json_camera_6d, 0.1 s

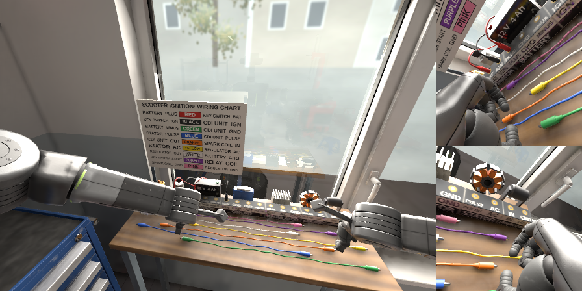R 357 284 515, -1 88 47, 58 -38 72, 10, tips 18 29 106, 18 65 108, 7 43 74, -10 40 66, -21 40 59. L -129 260 573, -32 85 42, 3 45 -89, 10, tips 17 -29 106, 18 -65 108, 7 -43 74, -10 -40 66, -22 -39 59. Base. Camera 547, 0 -90 -43
{"right": {"position": [0.357, 0.284, 0.515], "rotation": [-0.816, -0.278, 0.506, 0.578, -0.384, 0.720], "gripper": 0.010, "thumb": [0.018, 0.029, 0.106], "index": [0.018, 0.065, 0.108], "middle": [0.007, 0.043, 0.074], "ring": [-0.010, 0.040, 0.066], "little": [-0.021, 0.040, 0.059]}, "left": {"position": [-0.129, 0.260, 0.573], "rotation": [0.948, 0.270, 0.168, 0.028, 0.454, -0.891], "gripper": 0.010, "thumb": [0.017, -0.029, 0.106], "index": [0.018, -0.065, 0.108], "middle": [0.007, -0.043, 0.074], "ring": [-0.010, -0.040, 0.066], "little": [-0.022, -0.039, 0.059]}, "base": [0.000, 0.000, 0.000]}

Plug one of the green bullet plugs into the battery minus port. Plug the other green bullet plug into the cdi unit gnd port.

{"right": {"position": [0.382, 0.297, 0.508], "rotation": [-0.877, -0.112, 0.468, 0.469, -0.412, 0.781], "gripper": 0.010, "thumb": [0.018, 0.029, 0.106], "index": [0.018, 0.065, 0.108], "middle": [0.007, 0.043, 0.074], "ring": [-0.010, 0.040, 0.066], "little": [-0.021, 0.040, 0.059]}, "left": {"position": [-0.122, 0.268, 0.573], "rotation": [0.937, 0.321, 0.140, -0.025, 0.460, -0.887], "gripper": 0.010, "thumb": [0.017, -0.029, 0.106], "index": [0.017, -0.065, 0.108], "middle": [0.007, -0.043, 0.073], "ring": [-0.010, -0.040, 0.065], "little": [-0.021, -0.039, 0.059]}, "base": [0.000, 0.000, 0.000]}
